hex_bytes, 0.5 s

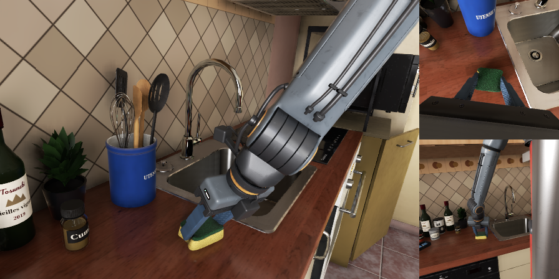R 5 349 469, -37 84 39, 81 9 58, 62. Camera 527, 2 32 95, 100 -6 0

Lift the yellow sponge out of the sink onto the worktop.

80B7FC7FE7F080F7FE2E7
